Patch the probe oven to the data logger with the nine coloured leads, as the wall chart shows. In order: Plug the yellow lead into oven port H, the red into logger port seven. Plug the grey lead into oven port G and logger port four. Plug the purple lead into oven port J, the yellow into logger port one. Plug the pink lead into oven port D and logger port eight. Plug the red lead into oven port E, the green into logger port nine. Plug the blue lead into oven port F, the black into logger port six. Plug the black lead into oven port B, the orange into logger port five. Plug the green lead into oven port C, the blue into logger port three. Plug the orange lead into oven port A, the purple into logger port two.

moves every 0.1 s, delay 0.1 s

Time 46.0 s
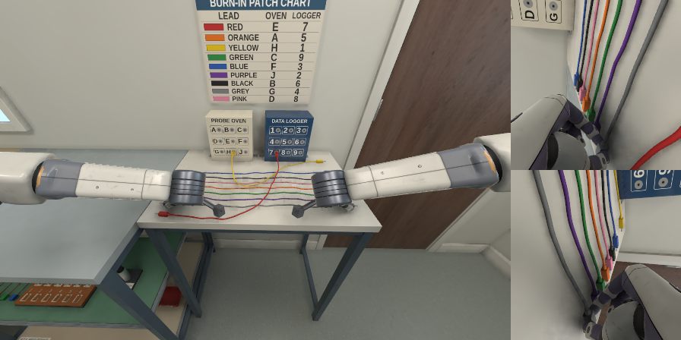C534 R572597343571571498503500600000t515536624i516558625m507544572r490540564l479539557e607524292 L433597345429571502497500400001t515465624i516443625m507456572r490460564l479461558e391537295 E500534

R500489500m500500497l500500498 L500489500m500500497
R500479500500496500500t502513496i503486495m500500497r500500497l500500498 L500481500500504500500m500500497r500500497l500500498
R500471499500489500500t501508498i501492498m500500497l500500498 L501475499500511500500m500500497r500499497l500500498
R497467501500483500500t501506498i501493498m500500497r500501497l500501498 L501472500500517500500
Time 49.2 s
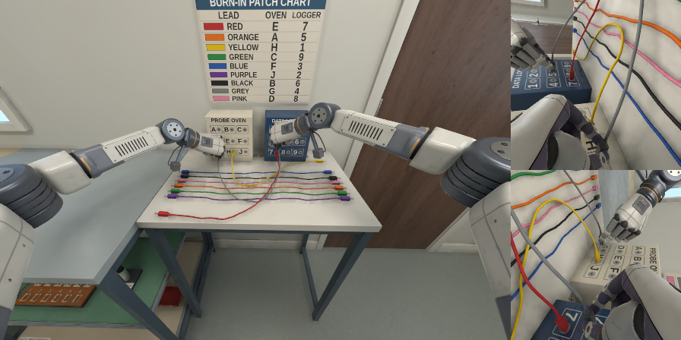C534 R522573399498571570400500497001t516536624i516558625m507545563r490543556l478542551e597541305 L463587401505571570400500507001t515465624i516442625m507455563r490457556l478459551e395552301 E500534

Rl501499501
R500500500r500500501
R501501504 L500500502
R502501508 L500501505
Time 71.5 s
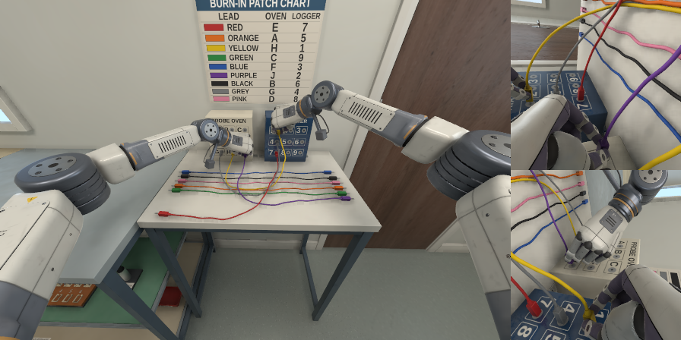C534 R523561405497571571400500496000t516537624i517557625m507544563r490543556l478542551e592539307 L489587405506571570400501508000t517463624i516442625m507455563r490457556l478459551e413552311 E500534

R502502507500499500500 L498503508500502500500
R502502506
L499503506
R502503506500500500500
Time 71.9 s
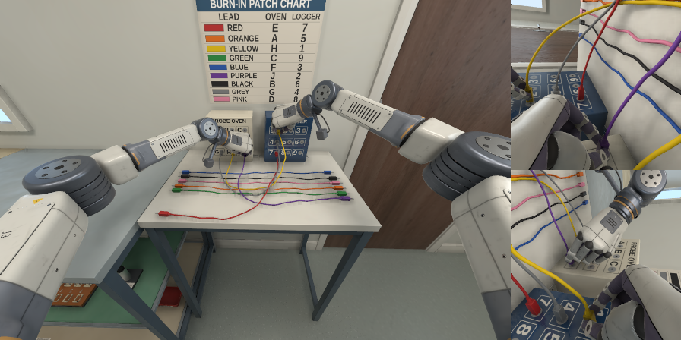C534 R523561406496571570400500494000t516537624i516557625m507545563r490543556l478542551e591540308 L489587406508571570401501511000t517462624i516442625m507455563r490457557l478459551e414553312 E500534

hold
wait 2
R502503504t501516494i503484493 L499503504t501485494i503517493
R502503503t500501500i500499500 L499503502t500499500i500501500
R501503499t500498500i500502500 L500503499500499501500t500502500i500498500
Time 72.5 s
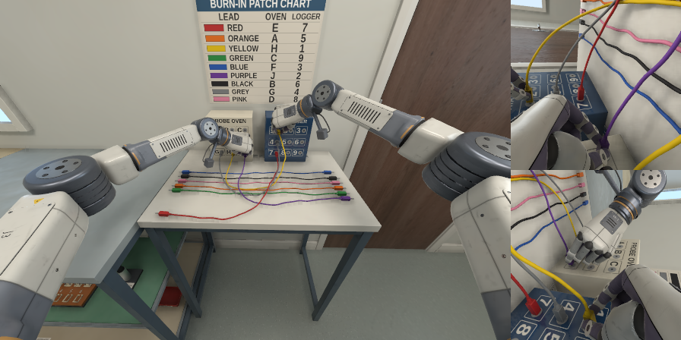C534 R523561405495571570400500494000t516536624i516557625m507545563r490543556l478542551e591540308 L489587406508571570401501511000t517463624i516442625m507455563r490457557l478459551e414553312 E500534

R500503496500501500500t500496500i499503500 L500503495500498501500t500504500i499496500
R499503493500502500500e507493495 L501502492
R498501490 L502501490500499500500
R497499489500501500500 L503499489500499500500t499502500m500501504r500501502l500501502
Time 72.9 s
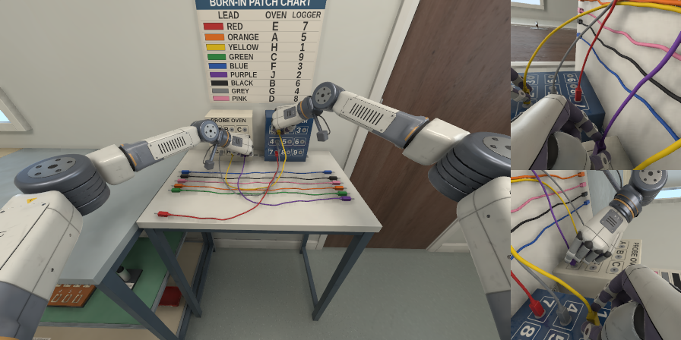C534 R523562403497571570400500495005t516533624i515561625m507545563r490543556l478542551e593539306 L489588404506571571400500509005t517467624i516438625m507455563r490457557l478459551e412552310 E500534

R498501491500501500500t500498500i500501500m500499505r500498503l500498504 L502500490500499500500t499502500r500503504l501503503e493492496
R499501495t499498500m500500504r500497504l500499503 L501501494500499500500l500502505e495494497
Ri500501500m499499506r500500505l501498506 Lt499501501m500502504r500502503e498498499
Ri500501500m499501504r500499503l500500503 Lt499501501m500502504r500500502l500500502
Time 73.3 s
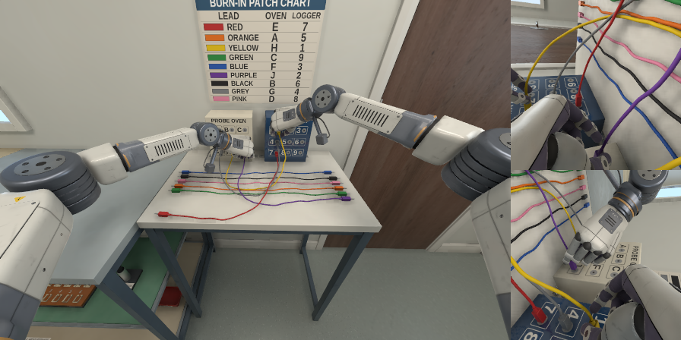C534 R522563400498571571400500497007t516531624i515562625m507545567r490541559l478541553e595538304 L489588400505570571400500507007t516469624i516437625m507456566r490460560l479461555e410550309 E500534

R500500500m500498505r500500502l500500503 Li499500500m500502504r500500502l501500502
Rm500499504r500500502l500500502 Lm500500502r500500502
Rt500503500i500496500m500499504r500500504l501499503 Lt499494500i500505500m499498504r500500504l501500503
Ll500500502
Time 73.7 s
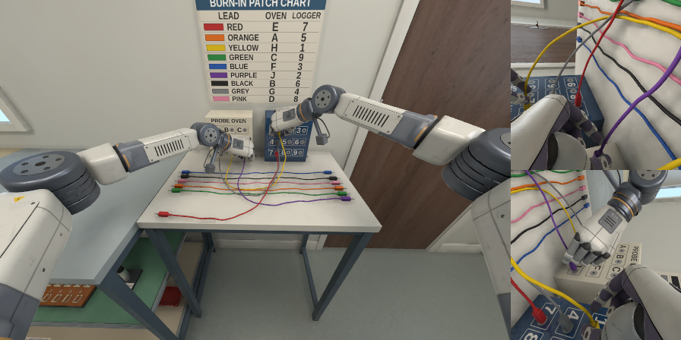C534 R522563400498571571400500497007t515531624i516563625m506543572r490541562l478540557e595538304 L490588400505571571400500507007t516470625i515437626m507459571r490460563l479461558e410550309 E500534

Ri500496500 Lt500494500i501506500
Rt499503500i500496500 Lt501492498i501508498m500499500r500499500l500499499
Lt502484494i503515494m500500497r500500497l501500497
Rt499503500 Lt500499499i500499500m500500501r500500501l501500500
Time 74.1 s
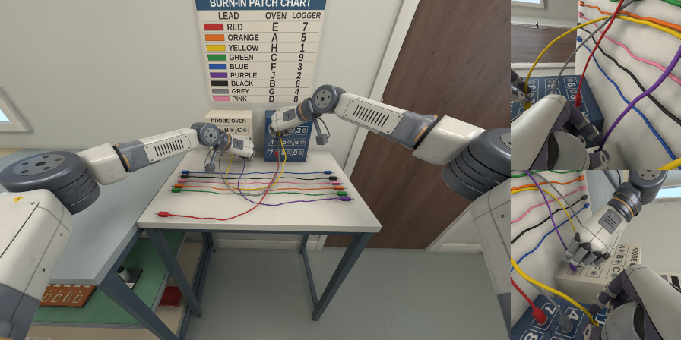C534 R522563400498571571400500497002t515534624i516558625m506543575r490540566l479539560e595538304 L490588400505571571400500507000t515463625i516444625m506457574r490460566l479461559e410550309 E500534

Rt500501500i500498499 Lt500501500m500500501r500500501l500500501
Rt501508498i502491497m500500498r500500499l500500498
Rt502515495i503484494m500500497r500500497l500500497 Lt500495499i500503499m500500499r500500499
Rm500500497l501500497 Lt501490497i501508497m500500497r500500497l501500497
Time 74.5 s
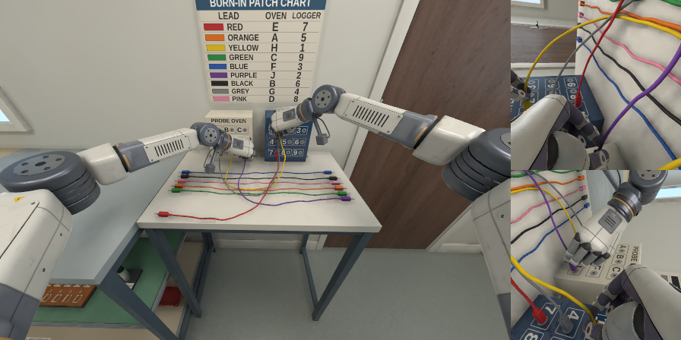C534 R522563400498571571400500497000t515537624i516554624m506543574r490540565l479539559e595538304 L490588400505571571400500507000t515463624i516444625m506456574r490460566l479461559e410550309 E500534

Rm500500497r500500497l501501497 Lt501490497i501509497m500500497
Rt501510497i501491497m500500497r500500497 Li501507497m500500497r500500497
R500500501t500504499i500497499m500500497l500500498 L500500501i501507498m500500497r500500497l501500497
R501499503m500500497r500500497l500500498 L500499503t501492498i501506498m500500497
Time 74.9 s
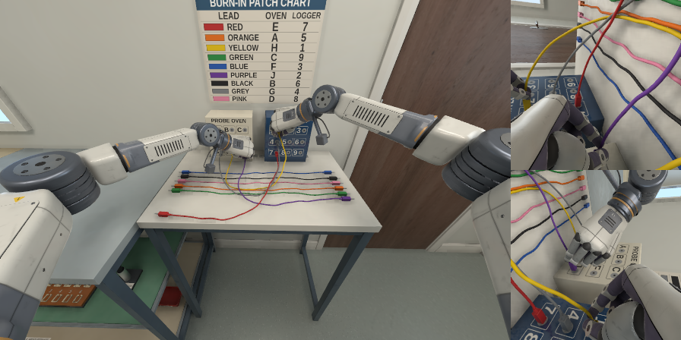C534 R522563400498571571400500497000t516537624i517552624m506543570r490540561l479540555e595538304 L490588400505571571400500507000t515462624i516446625m506456571r490460563l479461557e410550309 E500534

R501499505500499500500t500503499i500498499m500500497r500501498 L500499504500501500500t501493498m500500497r500500497l500500498
R501499507m500501498l500501499 L499499506i501505498m500500497r500499497l500500498
R502501509500499500500 L499501509500502500500t500494498i500504499m500500497l500499498
R502502510500499500500t499505499i500496499 L498501511t500495498i500503499l500499499
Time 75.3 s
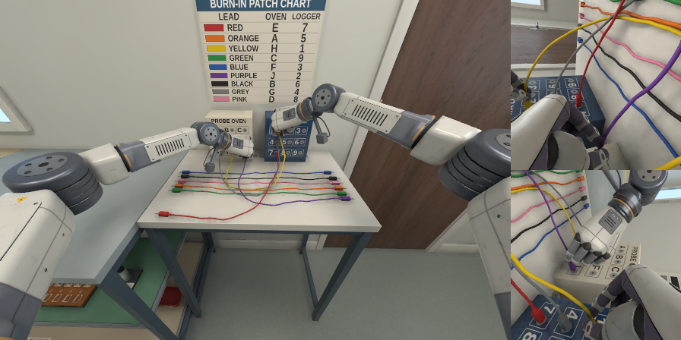C534 R522562401497571571400500496000t516536624i517553625m506544566r490541559l479540553e594538306 L490588401506571571400500508000t516462624i517446625m506456567r490460559l479461554e410551310 E500534

R502502510500498500500t499506498i501494498 L498502511r499498500l500499500
R503502512t498508498i501492498m500500499r499501499l500500499 L498502512501501500500t497496499m500500501
R503503513500499500500m500500498r499501498l500501499 L498502513501502500500t497494499i501506498r500499501
R503504515500499500500m500500497l500501498 L497503515t496492498i501509497m500500499r500500499
